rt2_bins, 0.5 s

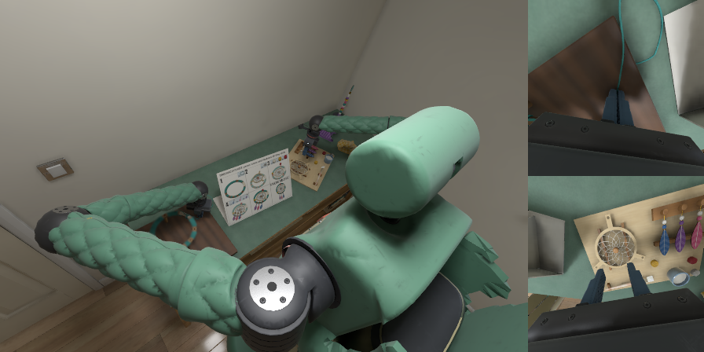R 620 -585 171, 0 0 -100, 40 -92 0, 40. L 639 109 34, 0 0 -100, -65 -76 0, 2. Base. Camera 62 371 1130, 43 -49 -76, -61 -78 16

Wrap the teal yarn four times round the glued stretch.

0 128 128 128 128 128 128 163 156 105 135 113 113 87 248 128 128 128
